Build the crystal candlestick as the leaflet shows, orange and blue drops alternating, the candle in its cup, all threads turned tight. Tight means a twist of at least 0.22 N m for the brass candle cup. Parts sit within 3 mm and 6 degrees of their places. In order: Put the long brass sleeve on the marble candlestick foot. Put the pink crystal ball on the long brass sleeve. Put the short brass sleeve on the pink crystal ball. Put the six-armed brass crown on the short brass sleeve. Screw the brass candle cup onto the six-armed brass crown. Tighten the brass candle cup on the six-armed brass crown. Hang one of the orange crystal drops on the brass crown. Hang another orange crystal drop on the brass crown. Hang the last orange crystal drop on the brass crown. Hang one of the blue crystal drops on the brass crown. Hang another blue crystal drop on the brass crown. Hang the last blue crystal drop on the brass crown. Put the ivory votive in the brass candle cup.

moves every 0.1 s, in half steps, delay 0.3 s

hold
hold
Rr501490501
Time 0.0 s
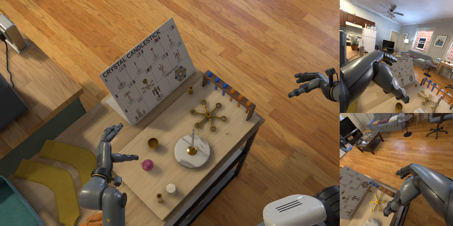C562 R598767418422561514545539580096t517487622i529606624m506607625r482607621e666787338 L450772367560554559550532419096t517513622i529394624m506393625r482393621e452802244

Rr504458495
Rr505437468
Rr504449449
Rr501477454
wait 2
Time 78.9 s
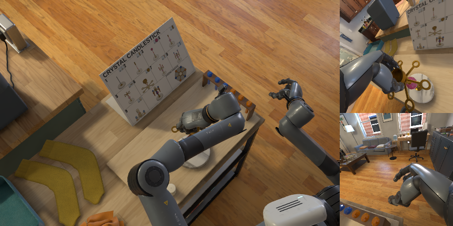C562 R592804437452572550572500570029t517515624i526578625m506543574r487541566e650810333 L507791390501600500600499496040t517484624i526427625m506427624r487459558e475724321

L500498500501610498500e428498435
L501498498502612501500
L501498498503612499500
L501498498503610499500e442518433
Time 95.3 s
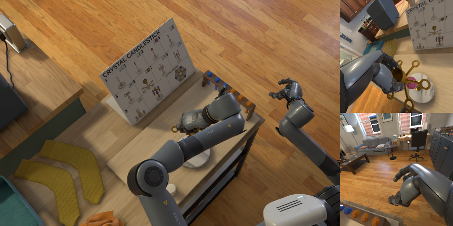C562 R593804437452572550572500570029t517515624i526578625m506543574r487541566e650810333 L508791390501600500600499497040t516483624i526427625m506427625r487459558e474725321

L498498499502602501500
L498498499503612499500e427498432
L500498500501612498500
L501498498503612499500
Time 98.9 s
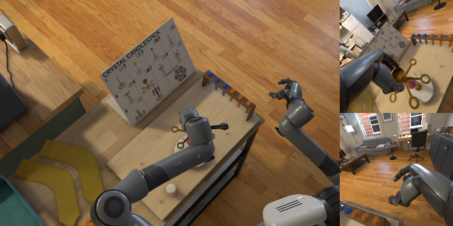C562 R592804437452572550572500570029t517515624i526578625m506543574r487541566e650810333 L507792390502600499549498413048t517485623i526421624m506421624r487460566e454726304

L498502499497400501500
L501500498497418501500i500502500m500502500e561498542
L499500497497446501500i500505500m500505500e546490526
L499498497497476501500e528484510
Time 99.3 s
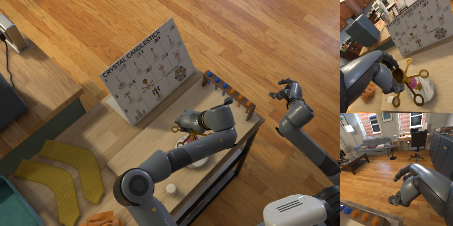C562 R593804437452572550572500570029t517515624i526578625m506543574r487541566e650810333 L507791390502600500596499473049t517486623i526421624m506421624r487460566e468725317

Li500504500m500505500
L500498500500498500500i500504500m500505500
L500500500i500501500m500505500
Lt500498500i500499500m500501500
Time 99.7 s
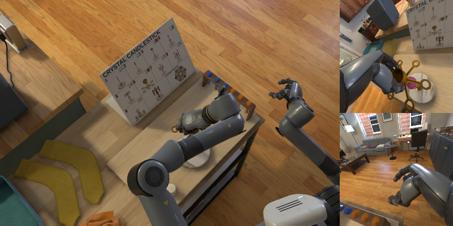C562 R593804437452572550572500570029t517515624i526578625m506543574r487541566e650810333 L507791390501600500600499498044t517486623i526426624m506426624r487460566e475723320

Lt501492499i500501500m500501499r500500499
Lt501486499i500505500m500504499r500500497
L502500501t501485498i500506499m500506498
Lr500500497
L500502500t501486498i499508499m500508498r500500497
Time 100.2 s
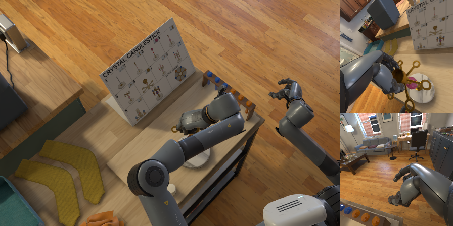C562 R592804437452572550572500570029t517515624i526578625m506543574r487541566e650810333 L507791390501600500600499498042t517485623i526426625m506427624r487460566e475723320

Lr500500497
Lr500500497
hold
L502500501500516500500r500499497
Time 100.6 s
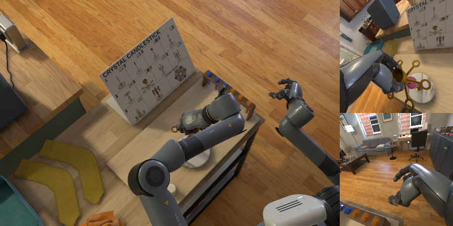C562 R592804437452572550572500570029t517515624i526578625m506543574r487541566e650810333 L507791390501600500600499498041t517484623i526427625m506428624r487460562e475723321

L502500501500546500500
L502502501500574500500e456488464
L502502501502596501500r500499499
L502500501503608499500
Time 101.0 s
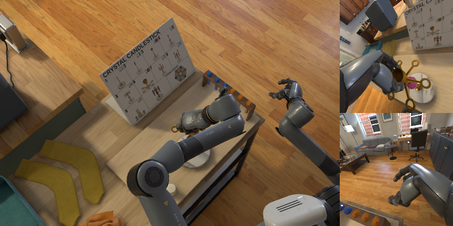C562 R592804437452572550572500570029t517515624i526578625m506543574r487541566e650810333 L508791390501600500599499490040t517484623i526427625m506427625r487459558e474723320

L502500501501610498500e427506432
L503500499501610498500
L503500499503610499500e443516436
L503500499503606499500
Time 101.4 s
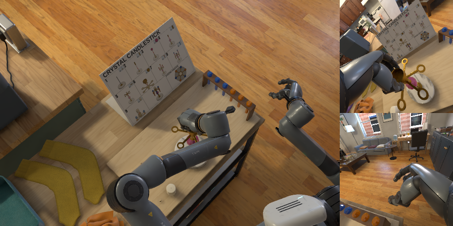C562 R592804437452572550571500570029t517515624i526578625m506543574r487541566e650810334 L508791390500600499561499420040t516484623i526427625m506427625r487458557e459722307

L503498497503598499500e472506460
L503498499503592499500
L503498499503584499500e493504491
L502498501503578499500e492526505
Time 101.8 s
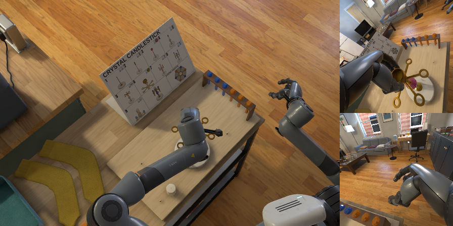C562 R592804437452572550572500570029t517515624i526578625m506543574r487541566e650810334 L508792391499600499496499400040t516484623i526427625m506427625r487458557e450725298

L502498501502580501500e487564519
L502498501502588501500e490596533
L500498500500598500500
L501498498500606500500
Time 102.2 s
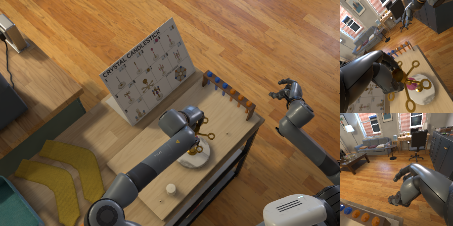C562 R592804437452572550572500570029t517515624i526578625m506543574r487541566e650810333 L508792390499600500439499421040t516484623i526427625m506428625r487458557e447727295

L501498498501608503500
L501498498502598501500
L500498500500584500500t501489499i500506499m500506499r500499499e560512563
L500498500499554502500t500496500i500502500m500502500r500499500
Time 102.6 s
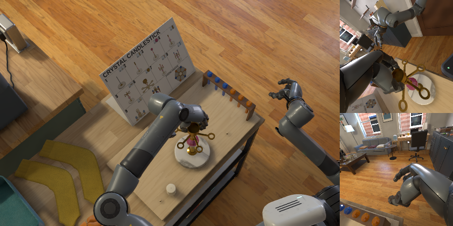C562 R592804437452572550572500570029t517515624i526578625m506543574r487541566e650810334 L508792390499600501400499492040t517484623i526427625m506428625r487458557e452746309

Lt499500500i500499500m500499500r500501500
L498498499499478502500t499501500i500499500r500501501
L498500499497442501500t499501500i500498500m500498500e458490457
L498500499497414501500t500502500i500498500m500497500
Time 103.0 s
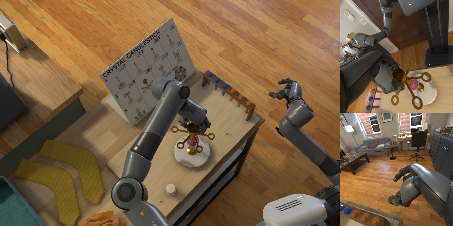C562 R592804437452572550572500570029t517515624i526578625m506543574r487541566e650810333 L508792390500600501406500533042t518485624i526426625m506428625r486457557e460748317

L498500499498398499500t500503500i500497500m500496500
L499500497501396498500e451460426
L501500498501400498500t500500499i500497500m500497500r500501503e469438435
L500498500501406498500t500497500r500501505
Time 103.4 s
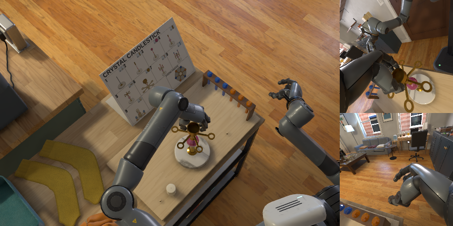C562 R592804437452572550572500570029t517515624i526578625m506543574r487541566e650810333 L508792390498600500401498487046t517487624i526424625m506425625r487458557e453746310

L500500500498412499500r500501506
L500500500498414499500i500500499r500500506e505452481
L498500499500416500500r500500504e511458493
L498502499500416500500
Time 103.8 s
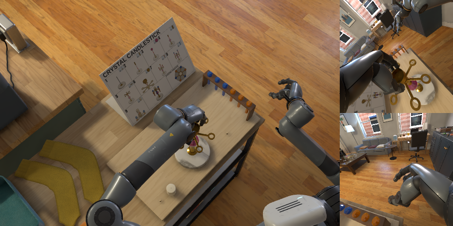C562 R592804437452572550572500570029t517515624i526578625m506543574r487541566e650810334 L508792390499600499435499424049t517487623i526421625m506422625r487459561e446735297

L500502500499410502500m500500499
L500502500497400501500e535482543
L499500502499392502500r500500501
L497500501499390504500
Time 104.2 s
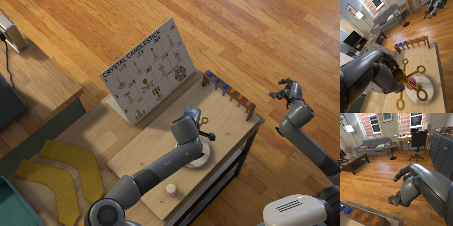C562 R592804437452572550572500570029t517515624i526578625m506543574r487541566e650810334 L508792390500600498492498400048t517486624i526421624m506421625r487459566e448727295

L497500501499388504500e570486571
L497500501497388501500
L498500499497394501500
L499500497497408503500e565504550
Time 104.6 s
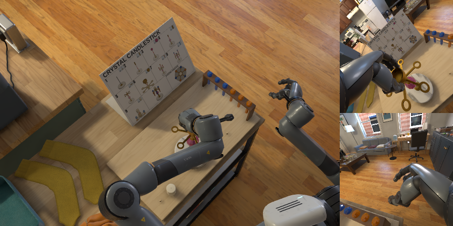C562 R592804437452572550572500570029t517515624i526578625m506543574r487541566e650810334 L508792390502600499565498424048t517486624i526421624m506421624r487460567e456724306

L499498497497432503500t500495500i500505500m500504500
L500498500499462504500e534496519
L498500499499486502500t500495500m500504500
L498498499500496500500t501500500i500499500m500499500
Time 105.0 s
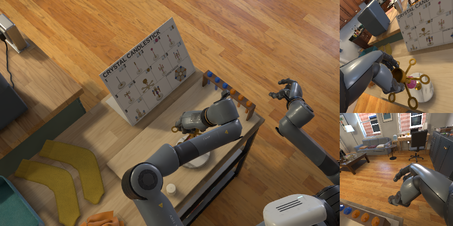C562 R592804437452572550572500570029t517515624i526578625m506543574r487541566e650810334 L508792390502600500600498491046t517485624i526422624m506422624r487459567e473724320

Lt501495499i500501500m500501500r500500499
Lt501489498i500504499m500504499r500500497
Lt501486498i500506500m500506499
L498500499500514500500t502481497i499509499m500508498r500500497
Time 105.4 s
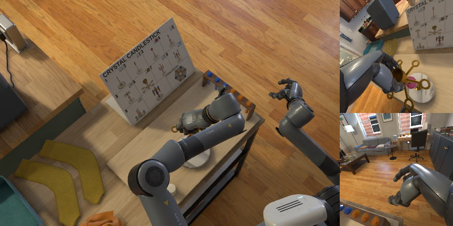C562 R592804437452572550572500570029t517515624i526578625m506543574r487541566e650810333 L508792390501600500600499498044t516484624i526424624m506424624r487459567e475724321

L498500499500544500500t502478496i499510499m500509498r500500497e476486478
L498500499502574501500t502477495i499512498m500511497r500500497
L498500499502596501500t502477495r500500497
L499500502501608498500r500500497e429498439
L500500500501612498500
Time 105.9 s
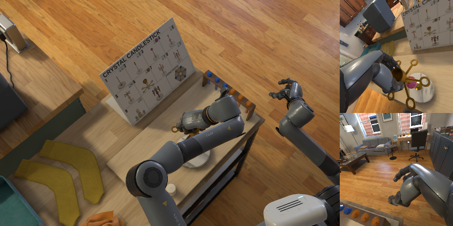C562 R593804437451572550572500570029t517515624i526578625m506543574r487541566e650810333 L508792390501600499597499476040t516482624i526425625m506426624r487459562e470722317

L500500500503612499500r500499497e432512430
L502498501503612499500
L502498501503606499500
L502498501503598499500r500499499e470506459
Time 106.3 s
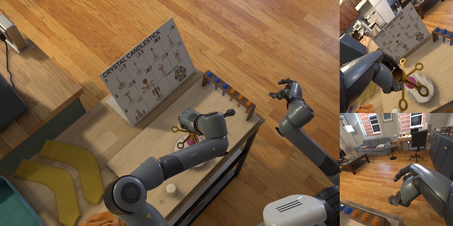C562 R592804437451572550571500570029t517515624i526578625m506543574r487541566e650810334 L508792390500600498561499421040t516482624i526426625m506426624r487459559e459722307

L502496501503592499500e486494474
L502496501505586498500
L501496503503580499500
L501496503502580501500e489560519
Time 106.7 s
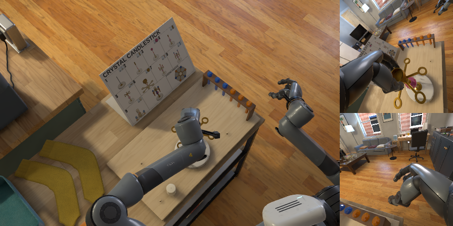C562 R592804437452572550572500570029t517515624i526578625m506543574r487541566e650810334 L508792390499600498479498402040t516482624i526426625m506426624r487458557e448725295

L501496503502588501500e490594533
L502496501503596499500
L502496501501604498500
L502496501500608500500
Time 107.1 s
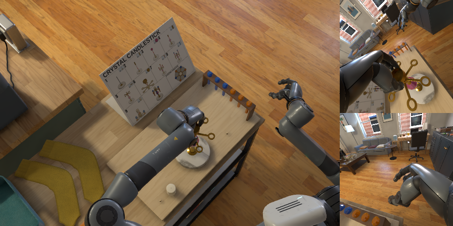C562 R592804437452572550572500570029t517515624i526578625m506543574r487541566e650810334 L508792390498600499432498426040t517482624i526426625m506426624r486458557e447731296

L504496501500600500500
L503498499500584500500t501481496i499510498m500508498e559512565
L503496499500552500500t500493499i500504499m500503499
L503496499500524500500t499500500i500499500m500499500
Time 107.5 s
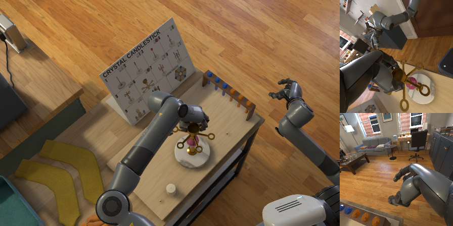C562 R592804437452572550572500570029t517515624i526578625m506543574r487541566e650810334 L508792390499600501400499502040t517482624i526425625m506426624r486458557e455747312

Lt499501500i500499500m500498500
Lt498501500i500498500m500498500
L503500499497492501500t499501500i500498500m500497500
L502500501497482501500t499502500i500497500m500497500
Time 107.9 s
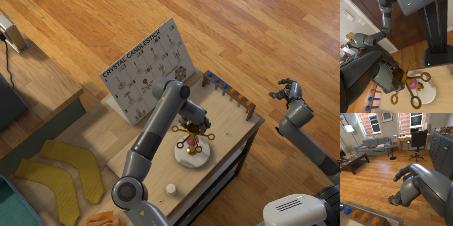C562 R592804437452572550572500570029t517515624i526578625m506543574r487541566e650810333 L508792390500600501406499533042t519483624i526425625m506426625r486458557e460748317

L500500500500476500500
L499500497500474500500
L499500497500474500500
L500500500500470500500
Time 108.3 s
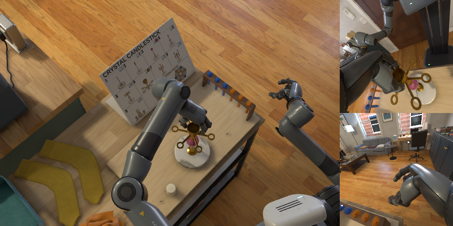C562 R592804437452572550572500570029t517515624i526578625m506543574r487541566e650810333 L508792390499600500403499526048t517486624i526422625m506422625r486458557e458748315

L499500502500444500500e464486459
L497500501498412499500
L499498497501400498500e454458429
L501498496501402498500t500499500r500501504e469440435
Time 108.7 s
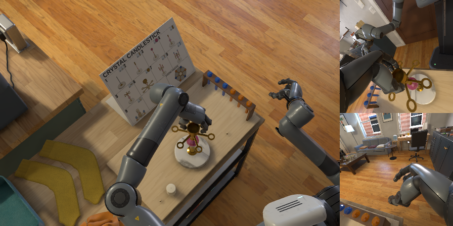C562 R592804437452572550572500570029t517515624i526578625m506543574r487541566e650810333 L508792390499600500400499508049t517487624i526421625m506422625r486458557e455747312

L501498498501406498500r500502506
L502498501501412498500r500502507
L502500501501416498500r500501505e505450481
L500500500501416498500r500500504
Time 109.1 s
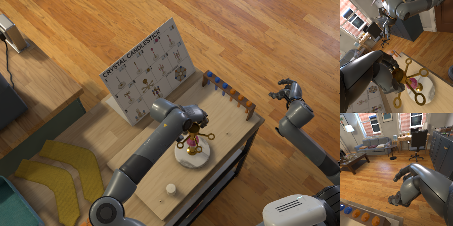C562 R592804437452572550572500570029t517515624i526578625m506543574r487541566e650810333 L508792390498600499418498443049t517487624i526421625m506422625r487458557e446739299

L500500500500416500500e514472507
L500502500497412501500
L500502500497402501500r500500501
L497502501497392501500e546482555
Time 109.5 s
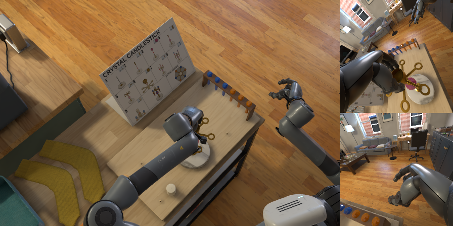C562 R592804437452572550572500570029t517515624i526578625m506543574r487541566e650810334 L508792390500600499468499405048t517486624i526421625m506422625r487460565e447729295

L497500501499390502500
L497500501499390502500
L500500500497388501500e575490568
L500500500497396503500
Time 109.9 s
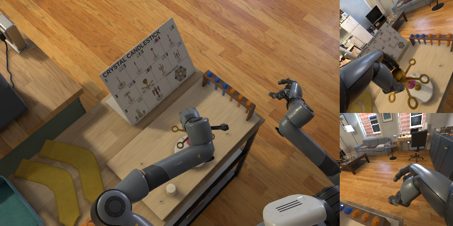C562 R592804437452572550572500570029t517515624i526578625m506543574r487541566e650810334 L508792390501600499547498412048t517486624i526421625m506422625r487460567e456724306

L500498500497410503500
L501498498497432501500t500495500i500505500m500505500
L499500497497462501500
L499500497497484501500t500495500i500505500m500505500
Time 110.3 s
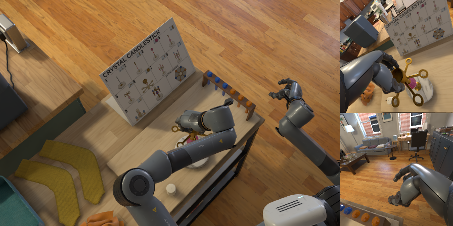C562 R592804437452572550572500570029t517515624i526578625m506543574r487541566e650810334 L508792390502600500593498463048t517486624i526421625m506422625r487460567e467724316

Lt500500499i499506500m500500499
L500500500500500500500t500496499i500502499m500502499
Lt501487498i500506499m500506499r500500498
Lt502478496i499509498m500510498r500500497
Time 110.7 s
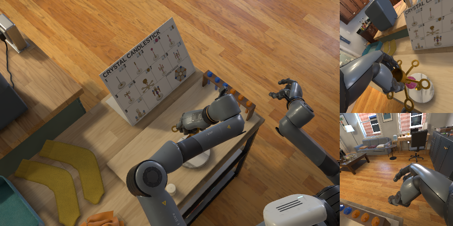C562 R592804437452572550572500570029t517515624i526578625m506543574r487541566e650810334 L508792390501600500600499495043t517484624i526425625m506425625r487460567e474725321

Lt502476495i499511498m500510497
Lt502476495i499512498m500511497r500500497
Lr500500497
Lr500500497
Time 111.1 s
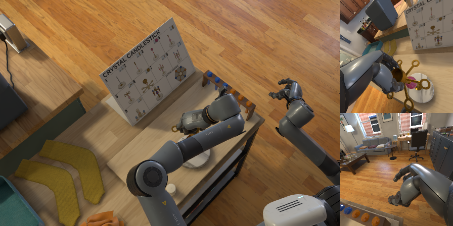C562 R592804437452572550572500570029t517515624i526578625m506543574r487541566e650810333 L508792390501600500600499495040t517483623i526426625m506427624r487460564e474726321

Lr500500497
hold
L498498499r500499497
hold
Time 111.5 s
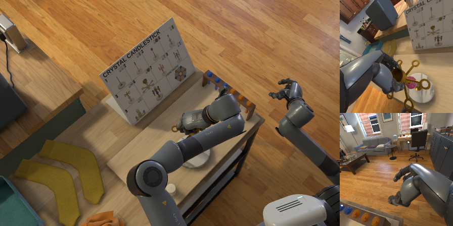C562 R592804437452572550572500570029t517515624i526578625m506543574r487541566e650810333 L508792390501600500600499495040t517483623i526427625m506427624r487460560e474726321

hold
L498498499500516500500t502476495r500499499
L498498499500530500500
L498498499502536501500
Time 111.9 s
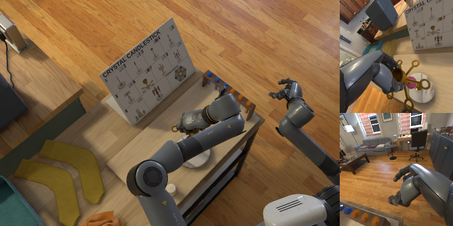C562 R592804437452572550572500570029t517515624i526578625m506543574r487541566e650810333 L508792390501600500600499495040t517483623i526427625m506427624r487459558e474726321

L498500499502536501500t501475494i499512497r500499499
L500500500500536500500e478490479
L500498500500538500500
L500498500500538500500
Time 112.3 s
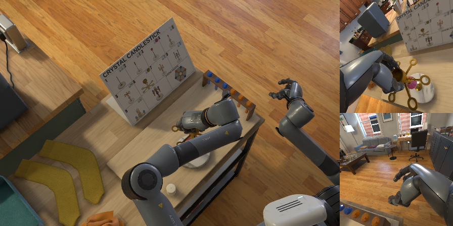C562 R592804437452572550572500570029t517515624i526578625m506543574r487541566e650810334 L508792390501600500597499475040t517483624i526427625m506427624r487458557e470725319

L498498499500538500500
L498498499501538498500
L500498500501536498500
L500498500502526501500
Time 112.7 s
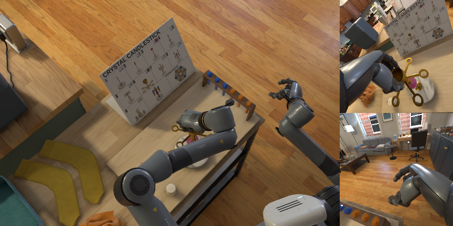C562 R592804437452572550572500570029t517515624i526578625m506543574r487541566e650810334 L508792390500600499587499450040t518483623i526427625m506427625r486457556e466724315

L500498500502518501500
L500498500500514500500
L500498500500514500500t498476494e493496491
L500498500501514498500
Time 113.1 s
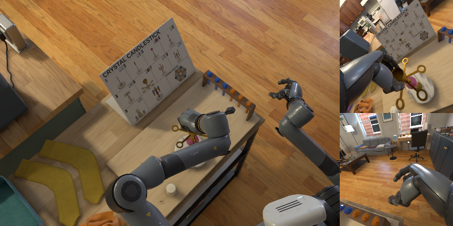C562 R592804437452572550572500570029t517515624i526578625m506543574r487541566e650810334 L508792390500600499574500432039t519483623i526426625m506427625r486457556e461724311

L500498500501514498500
L500498500500514500500
L500498500500514500500
L500498500500514500500
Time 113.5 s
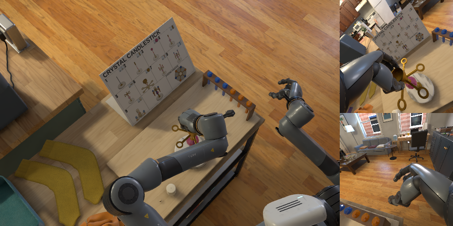C562 R592804437452572550572500570029t517515624i526578625m506543574r487541566e650810334 L508792390501600499567499426039t519482623i526426625m506427625r486457556e459724309

L500498500502514501500t497476494
L500500500500498500500
hold
hold
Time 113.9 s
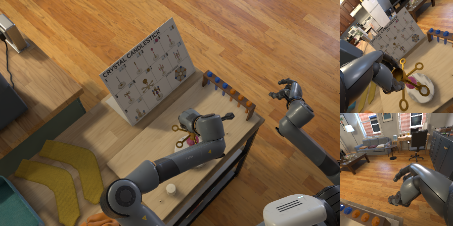C562 R592804437452572550572500570029t517515624i526578625m506543574r487541566e650810333 L508792390500600499561499420040t519483623i526426625m506427625r486457556e457725307

hold
hold
Lt498479496i499511498m500509497
Lt499491499i500504499m500504499
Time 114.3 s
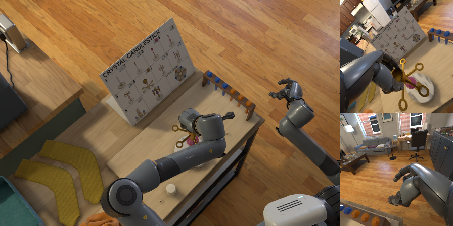C562 R593804437452572550572500570029t517515624i526578625m506543574r487541566e650810333 L508792390500600499563499422040t517483623i526426625m506427625r486457556e458725308

Lt500501500i500499500m500499500
Lt500501500i500499500
Lt500501500i500498500m500498500
L501500498500502500500t499502500i500498500m500498500
Lt499504500i500496500m500495500r500500501
Lt499503500r500501505
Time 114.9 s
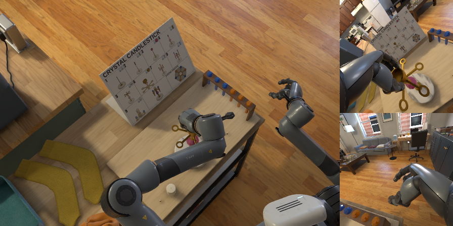C562 R592804437452572550572500570029t517515624i526578625m506543574r487541566e650810333 L508792390500600499562499422043t518485624i526425625m506426625r486457556e458725308

Lt500501500
Lt500499500r500501505
Lr500501505
Lt500499500r500501505
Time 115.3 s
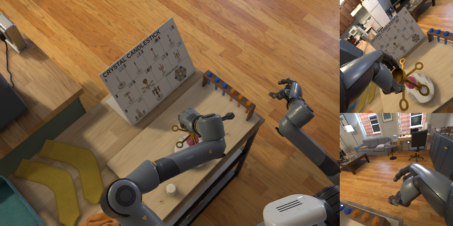C562 R592804437452572550572500570029t517515624i526578625m506543574r487541566e650810333 L508792390500600499562499421050t517488624i526421625m506421625r486457558e458725308

Lr500501504
hold
hold
R500498500 L500498500
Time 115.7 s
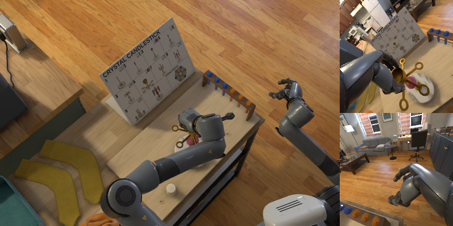C562 R592804437452572550572500570029t517515624i526578625m506543574r487541566e650810333 L508792390500600499562499421050t517487624i527421625m506420625r487459565e458725308

R500490500e500490500 L500490500e500490500
R500478500e500478500 L500478500e500476500
R501466498e501464498 L500466500e500464500
R501456498e500458500 L498456499e500458500
R500446500e498456506 L500446500e499454497
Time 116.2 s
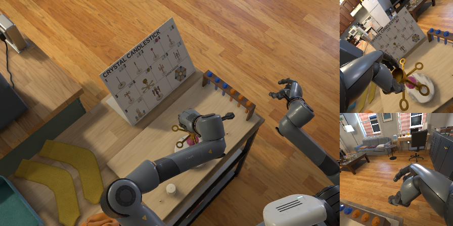C562 R592803437452572550572500570029t517515624i526578625m506543574r487541566e650810334 L508791390500600499562499421050t517487624i527421625m506420625r487460567e458724308

R500446500e498456506 L500448500e499454497
R500454500e499456502 L500454500e501456498
R500458500e500458500 L500458500e500456500
R500460500e500458500 L500458500e500458500
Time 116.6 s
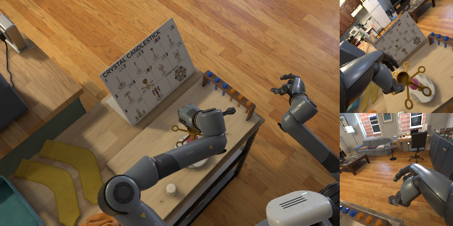C562 R592792437452572550572500570029t517515624i526578625m506543574r487541566e649799334 L508780390500600499562499421050t517487624i527421625m506420625r487460567e458713307

R500458500e500458500 L501458498e500458500
R500458500e500458500 L501458498e498458499
R498458499e500458500 L500458500e500458500
R499460497e501458498 L500458500e500458500
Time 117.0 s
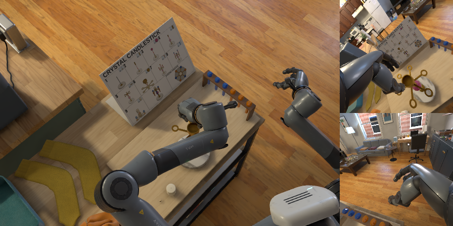C562 R592784437452572550572500570029t517515624i526578625m506543574r487541566e649792334 L508772390500600499562499421050t517487624i527421625m506420625r487460567e458706307

R501458498e501458498 L500458500e500458500
R500456500e500458500 L500458500e498458499
R500456500e500458500 L500458500e500458500
R500460500e500458500 L500460500e500458500
